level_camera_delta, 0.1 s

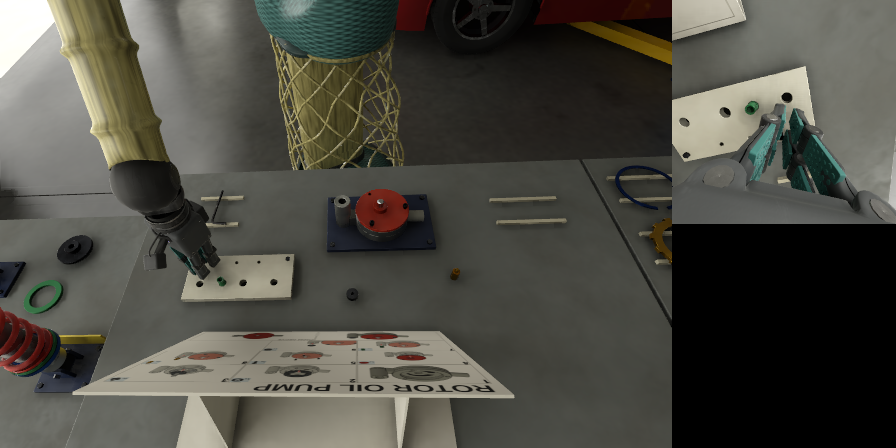R -288 590 346, -1 100 1, -86 -1 51, 9. Base. Camera 632, -5 81 59, 100 6 0

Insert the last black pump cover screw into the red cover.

R502482502500501500491 B500500500
